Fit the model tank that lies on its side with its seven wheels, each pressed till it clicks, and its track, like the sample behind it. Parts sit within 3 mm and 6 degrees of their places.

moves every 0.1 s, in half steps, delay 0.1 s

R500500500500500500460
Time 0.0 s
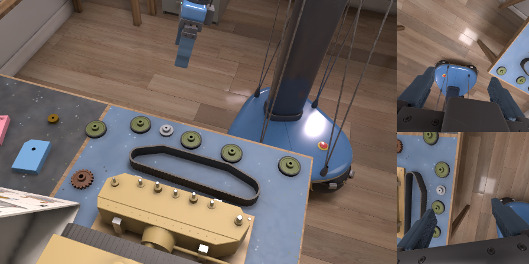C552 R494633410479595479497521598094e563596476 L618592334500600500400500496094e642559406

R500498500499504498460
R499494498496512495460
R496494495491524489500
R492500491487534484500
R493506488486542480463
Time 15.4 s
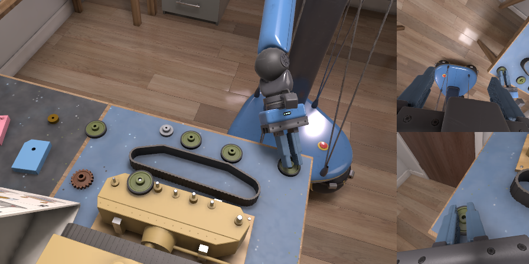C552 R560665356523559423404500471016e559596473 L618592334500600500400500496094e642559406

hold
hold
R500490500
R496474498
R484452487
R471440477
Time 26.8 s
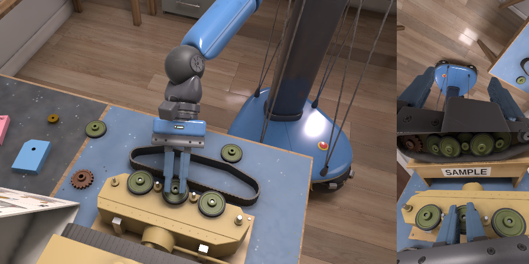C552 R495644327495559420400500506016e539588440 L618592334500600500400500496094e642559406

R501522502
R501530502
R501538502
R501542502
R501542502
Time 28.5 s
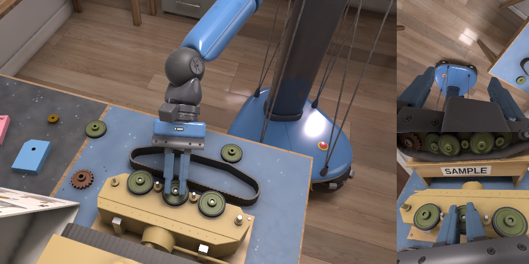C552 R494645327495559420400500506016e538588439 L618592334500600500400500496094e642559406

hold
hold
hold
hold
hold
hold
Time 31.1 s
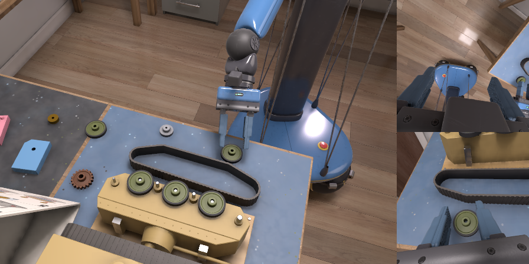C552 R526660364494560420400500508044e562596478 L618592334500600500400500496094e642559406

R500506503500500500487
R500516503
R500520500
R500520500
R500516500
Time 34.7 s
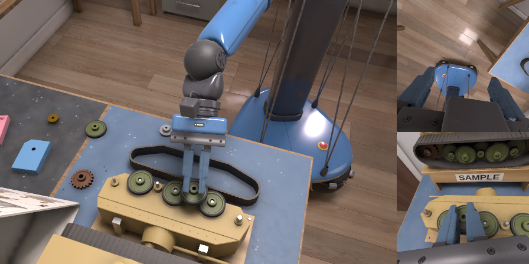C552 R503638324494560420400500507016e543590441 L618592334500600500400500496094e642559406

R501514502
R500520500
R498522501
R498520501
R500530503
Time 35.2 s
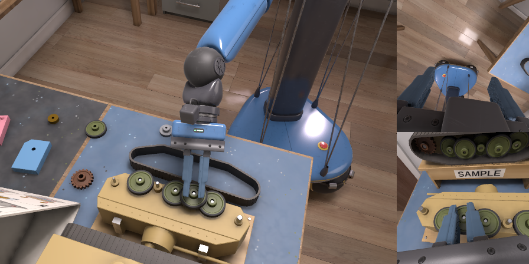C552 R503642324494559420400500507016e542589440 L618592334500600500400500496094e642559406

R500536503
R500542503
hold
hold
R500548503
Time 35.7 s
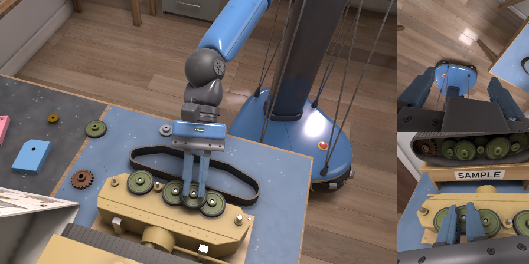C552 R503642324494557418400500507016e542589440 L619592335500600500400500496094e643559406

R500552503
R498552501
R498554501
hold
hold
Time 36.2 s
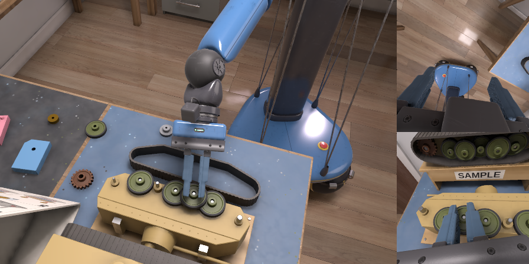C552 R503642324494556417400500507016e542589440 L619591336500600499400500496094e643559406

R500538503
R500522503
R501510502
R500500503
R498498501
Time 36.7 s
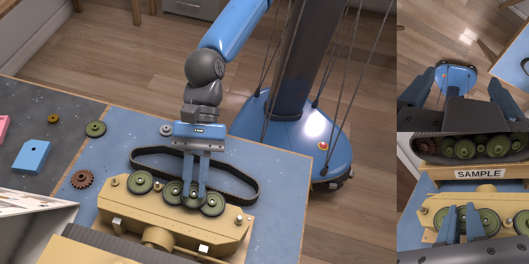C552 R503642324494559419400500507016e543590441 L618592334500600500400500496094e642559406

hold
hold
hold
R500500503500500500511
hold
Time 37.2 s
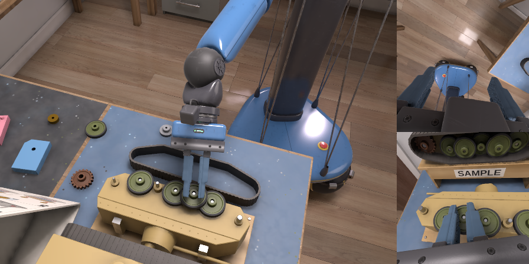C552 R503642324494560420400500507016e542590441 L618592334500600500400500496094e642559406

hold
hold
hold
hold
hold
hold
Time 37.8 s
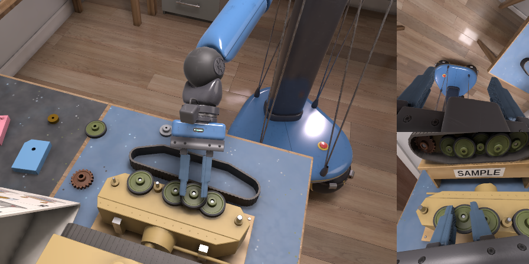C552 R503642325494560420400500507027e542590441 L618592334500600500400500496094e642559406

R500492503
R498482507
R493476526
R489478553500502500516
R483492578500504500500
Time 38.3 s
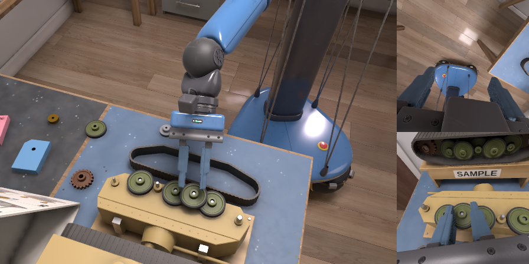C552 R502639329494560420400500507027e543591444 L618592334500600500400500496094e642559406

R476510594500506500500
R470528596498506501500
R466540595498504501500
R465546590500506500500
R468550588500506500500
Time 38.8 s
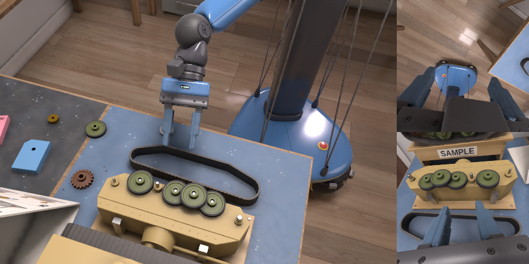C552 R494644354490559420401500512043e550595461 L618592334500600500400500496094e642559406

R471552588500506500500
R472550587500506500500
R476542576500504500500
R484536559
R489522534500502500500
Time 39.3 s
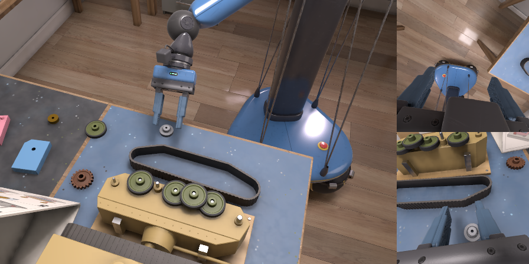C552 R487657375487559420401500516043e555596469 L618592334500600500400500496094e642559406

R496512514
hold
hold
hold
hold
R500508500500500500487
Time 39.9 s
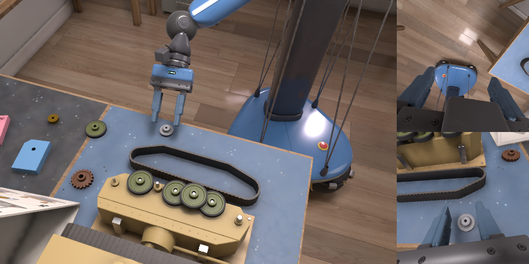C552 R486660380486559421402500517043e555596469 L618592334500600500400500496094e642559406

R500518500
R500522500
R500520500
R500514500
R500508500501500502470
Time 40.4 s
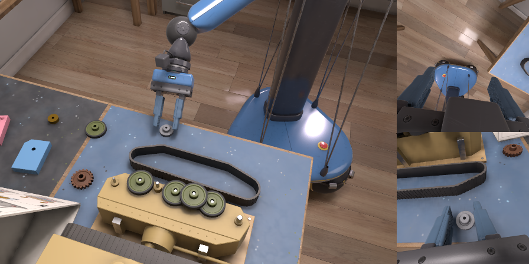C552 R486664380486559421401500517030e554596468 L618592334500600500400500496094e642559406

hold
R501502502500500500500
hold
hold
R500488500
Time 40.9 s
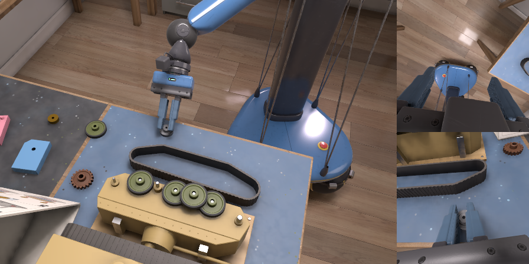C552 R486665380486559421402500517016e553596468 L618592334500600500400500496094e642559406

R498470494
R488446479500502500500
R480432462
R469434443500502500500
R462444428500502500500
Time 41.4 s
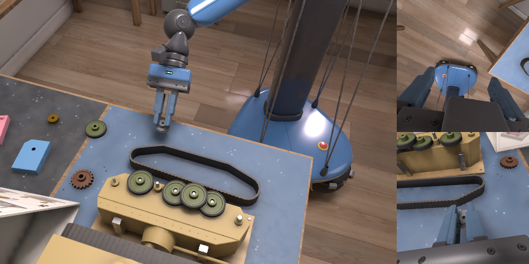C552 R484657377485560421402500518016e553596468 L618592334500600500400500496094e642559406

R457448422
R457448422498504501500
R458446423
R462446425500502500500
R466462420500502500500
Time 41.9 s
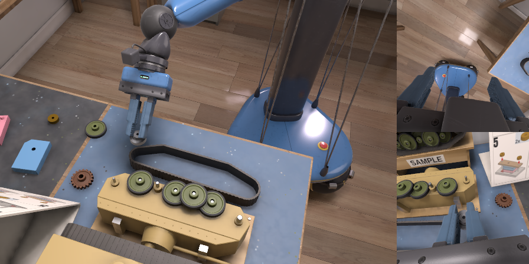C552 R472640354483559421402499521016e540593454 L618592334500600500400500496094e642559406

R471484413500504500500
R478498425
R483506444500502500500
R492506471
R498502491
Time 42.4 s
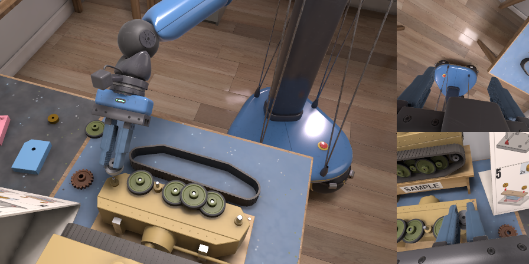C552 R465636333481559422403500523016e528584438 L618592334500600500400500496094e642559406

hold
hold
hold
hold
R500514500
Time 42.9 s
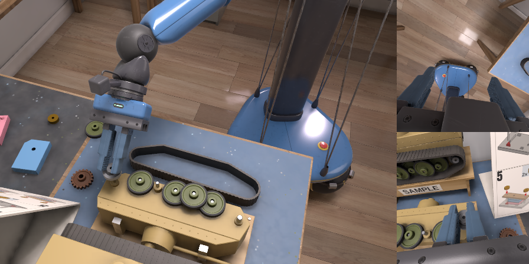C552 R465636332481559422403499523016e527584437 L618592334500600500400500496094e642559406

R500526500
R500524500
R498516501
R501512502
R501514502
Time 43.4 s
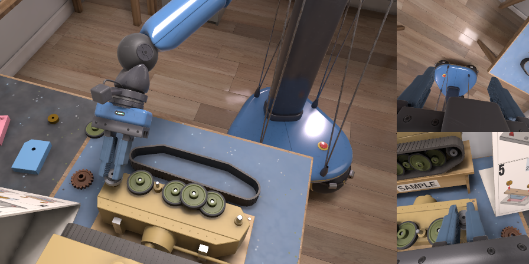C552 R464641332481559422403500523016e526582435 L618592334500600500400500496094e642559406

R501520502
R501524502
R500530503
R500542503
R500550503
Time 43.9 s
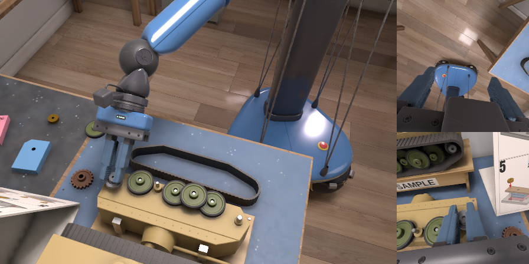C552 R464643332481557420403499523016e525581433 L619592335500600500400500496094e642559406

R503556503
R503558503
hold
hold
R501540502
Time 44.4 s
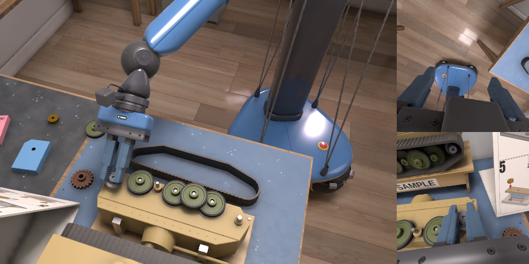C552 R464644332480555419403499523016e523580432 L620592336499600499400499496094e643559406

R501524502
R501512502
R501502502
R501500502
hold
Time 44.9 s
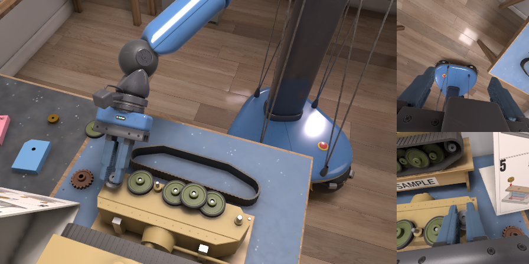C552 R464644332481558421403500523016e526582435 L618592334500600500400500496094e642559406

R500498503
hold
R500498503501500502512
R500500503
hold
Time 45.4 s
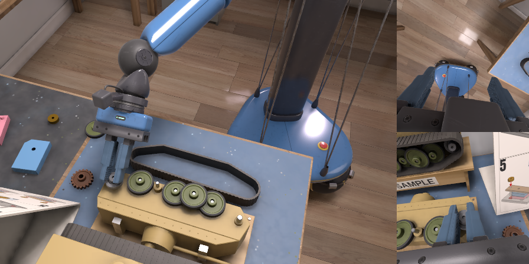C552 R464644332481559421403500523016e526582435 L618592334500600500400500496094e642559406

R500502503
hold
hold
hold
hold
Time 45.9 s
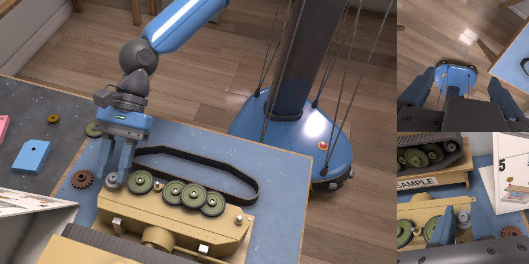C552 R464644332481559421403499523028e525582434 L618592334500600500400500496094e642559406

hold
R501492502
R501482504500502500500
R496472514500506500500
R493472526499506498516
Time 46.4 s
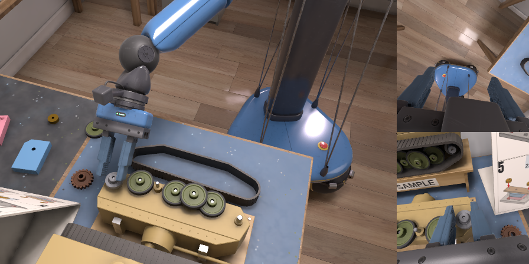C552 R464642333480559422403499524028e527583436 L618592334500600500400500496094e642559406

R486484553497508500500
R478500574498510501500
R476516584498512501500
R473526584497512500500
R476534579497512500500
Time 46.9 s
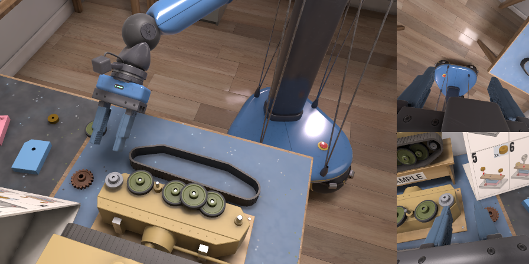C552 R459641351473558423406500533044e532589447 L618592334500600500400500496094e642559406

R480540570498510501500
R486538555498508501500
R491532540500506500500
R498522523500504500500
R499510508
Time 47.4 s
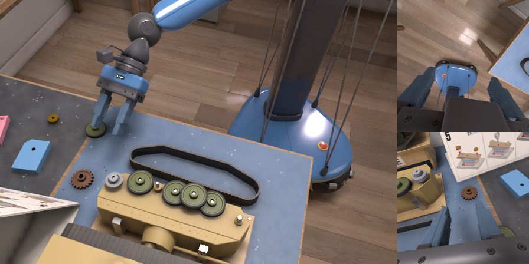C552 R455650366467557425409500540044e536592455 L618592334500600500400500496094e642559406

hold
hold
hold
B502498500
B507493501
B515486503
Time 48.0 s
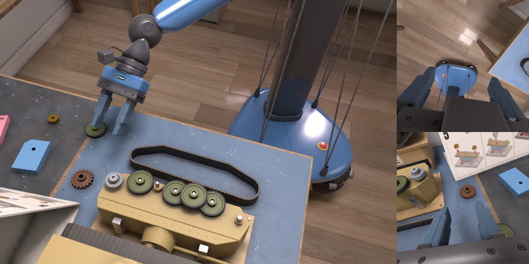C552 R455651366466556425409500541044e536592455 L618592334500600500400500496094e642559406

B522480504
B526476504
B527475504
B525477505
B520482504
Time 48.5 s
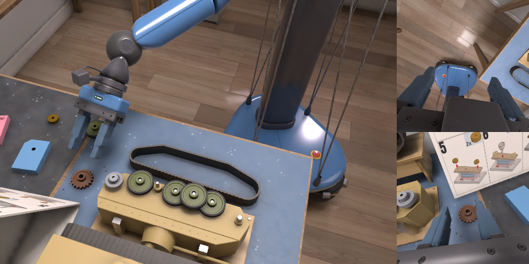C552 R445652350467557424408500539044e526592442 L608593320500600500400500494094e633559394

B513488502
B505496501
hold
hold
hold
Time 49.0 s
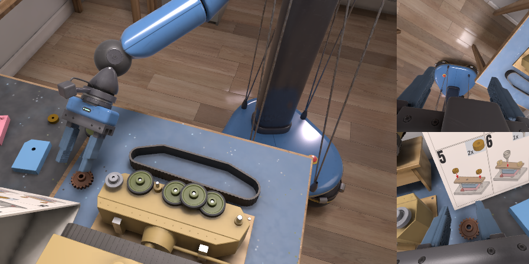C552 R442652344468557424408500539044e521592434 L606592315500600500400500493094e629559388

R499502498
hold
hold
hold
hold
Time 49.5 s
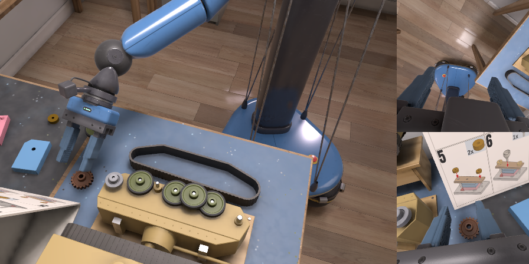C552 R442652344468557424408500539044e521592435 L606592315500600500400500494094e629559388

hold
R501500502
R500508500
R498526501
R498540504
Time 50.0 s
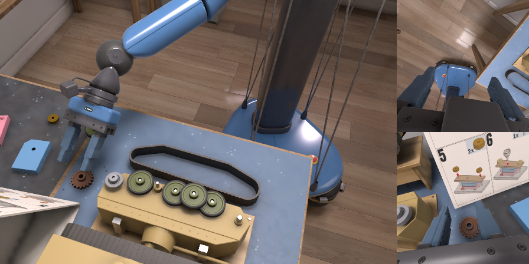C552 R442653345468557424408500539044e521592435 L606592316500600500400500493094e629559388

R498536504
R498522504500502500500
R500508503
R501502502
hold
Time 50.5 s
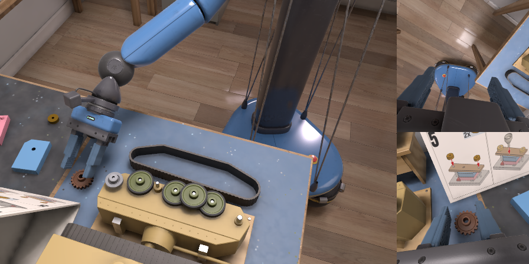C552 R442659345467556424408500540044e518591433 L606592316500600500400500493094e629559388

hold
R499508498500500500487
R499518498
R499522498
R499520498
R500514500
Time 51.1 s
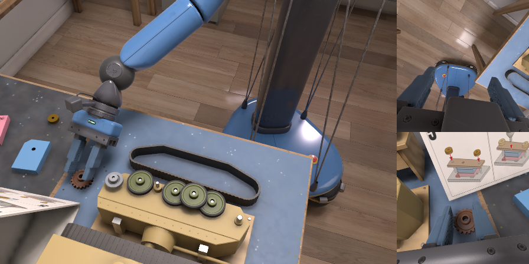C552 R442663345467557424408500539031e516590431 L606592315500600500400500493094e629559388

R501510502500500500469
R498504501
R498502501
hold
hold
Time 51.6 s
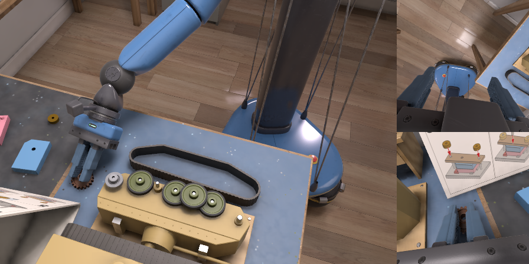C552 R441665345467556424408500539016e514589430 L606592316500600500400500493094e629559388

R502486499502498499500
R504464499500494500500
R508434497500490500500
R518412497500488500500
R531402491500486500500
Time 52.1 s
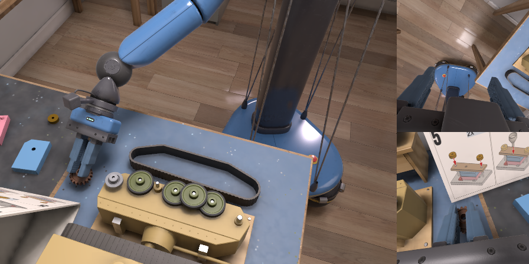C552 R442657344471557423407500536016e518591433 L606592315500600500400500494094e629559388

R549404485500484500500
R567422476498484501500
R587442468497484500500
R599464464499484498500
R603478463499484498500
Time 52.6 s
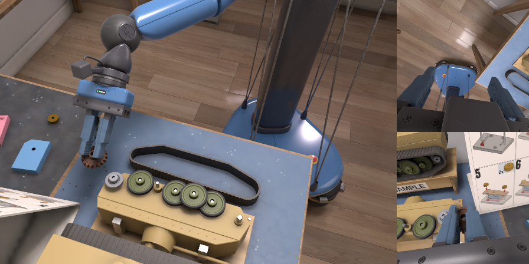C552 R455636340480557420403499524016e529594439 L606592316500600500400500493094e629559388

R606486464500484500500
R605488462500484500500
R606490461499484498500
R606494461499484498500
R603500460500484500500
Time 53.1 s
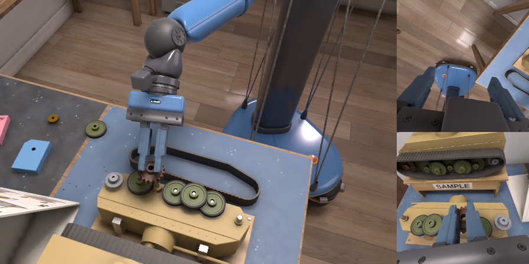C552 R484631330492557418400500510016e537596442 L606592316500600500400500493094e629559388

R602506459500484500500
R602512459499484498500
R598518460499486498500
R583520466500490500500
R563518474500494500500
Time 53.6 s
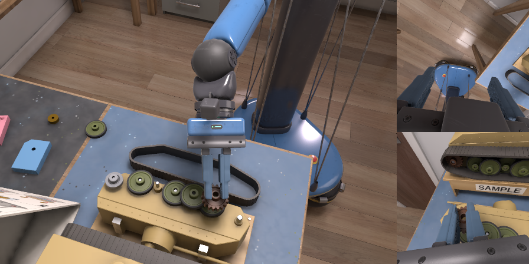C552 R515633318505557418400500494016e539596441 L606592315500600500400500493094e629559388

R537512486
R515506496
hold
hold
hold
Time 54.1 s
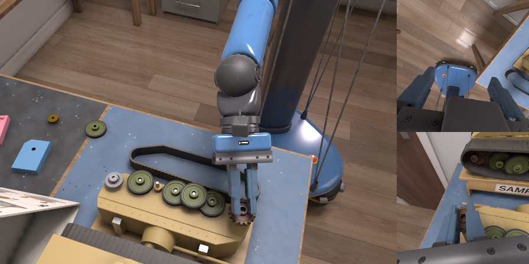C552 R525636314507557418400500491016e540595439 L606592315500600500400500493094e629559388

R500500500
R500502500
R500512500
R500522503
R500520503
R500516503498500501500
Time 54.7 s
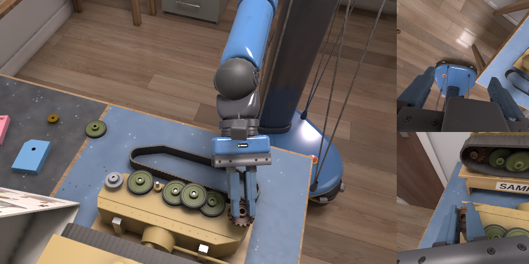C552 R524638314507557418400500491016e540595439 L606592315500600500400500493094e629559388

R500512500
R500516500
R501522502
R501522502
R500528503
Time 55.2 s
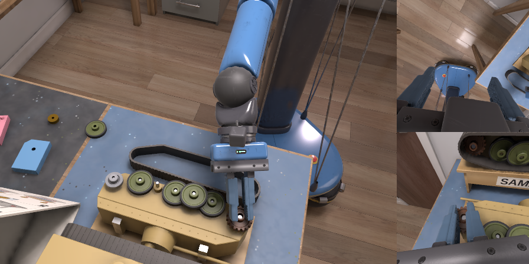C552 R524643314507556417400499491016e540595438 L606592315500600500400500493094e629559388

R500540503
R500548503
R501554502
hold
hold
